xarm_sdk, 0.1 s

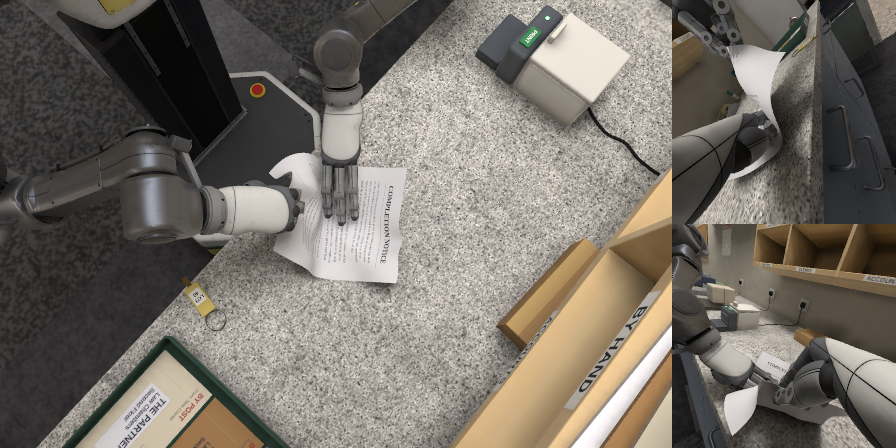R 407 -103 122, -4 42 -91, 84 50 19, 0, tips 18 46 135, 19 58 137, 7 48 68, -11 47 60. L 410 29 -21, 22 5 -97, -56 83 -9, 37, tips 31 -107 98, 29 -155 104, 4 -166 110, -19 -156 106. Camera 623 -233 953, -15 17 -97, 75 66 -1
right.set_servo_cartesian([407.5, -102.8, 122.4, 168.3, -21.9, 125.2])
right.set_gripper_position(0)
right.move_thumb(17.6, 45.7, 135.5)
right.move_index(19.3, 58.2, 136.5)
right.move_middle(6.7, 48.3, 67.7)
right.move_ring(-10.6, 46.7, 60.3)
left.set_servo_cartesian([409.5, 29.1, -20.8, -175.0, 12.2, -145.0])
left.set_gripper_position(301)
left.move_thumb(31.2, -107.2, 97.5)
left.move_index(28.7, -154.6, 104.1)
left.move_middle(4.5, -165.6, 109.9)
left.move_ring(-18.6, -156.2, 105.7)

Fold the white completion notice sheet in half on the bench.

right.set_servo_cartesian([422.9, -92.8, 128.3, 178.2, -22.2, 121.4])
right.set_gripper_position(1)
right.move_thumb(19.0, 61.3, 129.9)
right.move_index(20.0, 40.7, 130.3)
right.move_middle(6.7, 48.1, 67.5)
right.move_ring(-10.6, 46.7, 60.2)
left.set_servo_cartesian([409.4, 29.3, -21.2, -175.0, 12.2, -145.1])
left.set_gripper_position(313)
left.move_thumb(31.2, -105.2, 99.5)
left.move_index(28.8, -155.2, 103.8)
left.move_middle(4.5, -165.5, 110.1)
left.move_ring(-18.6, -156.3, 105.6)
